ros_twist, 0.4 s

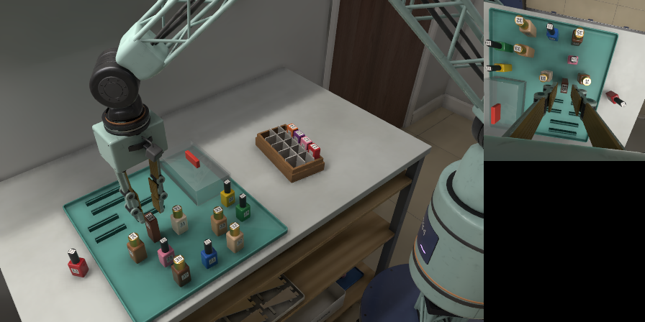R 847 179 115, 0 -1 -100, 67 74 -1, 38. Base. Camera 528 831 827, 11 -76 -64, -99 -13 -2

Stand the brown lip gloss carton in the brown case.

twist: {linear: {x: 0.000, y: -0.002, z: -0.067}, angular: {x: 0.00, y: 0.00, z: 0.02}}
gripper: {position: 0.039}
cmd_vel: {linear: {x: 0.000, y: 0.000}, angular: {z: 0.000}}
